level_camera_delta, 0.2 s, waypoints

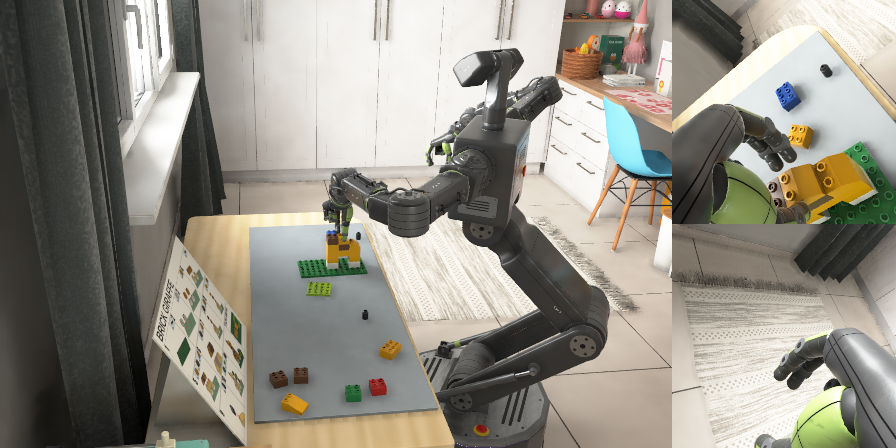R 406 821 2447, -1 100 -2, -80 0 60, 50, tips 15 14 124, 24 79 125, 6 79 126, -10 40 66, -21 39 60. L 29 791 1733, -1 100 1, 17 1 -99, 35, tips 16 -22 124, 24 -72 125, 7 -72 125, -10 -43 56, -22 -41 52. Base. Camera 911, 1 40 92, 100 -1 0

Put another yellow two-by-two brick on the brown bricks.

R500500500499500500499t499500500i500499500m500500500r500500500l500500500 L498469509499489500513t500507500i500493500m500493500r500502506l500501504 B500500500
